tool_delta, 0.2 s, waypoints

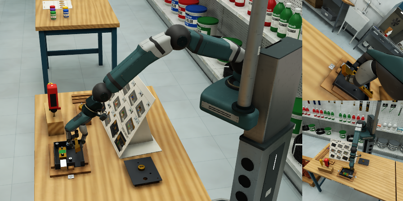R -258 971 1372, 5 100 -8, -98 3 -22, 6, tips 16 33 124, 16 61 125, 6 45 63. Base. Camera 1080, 2 48 87, 100 -3 0

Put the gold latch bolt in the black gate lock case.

R494502505500500500494t504531486i506470485m500500501 B500500500
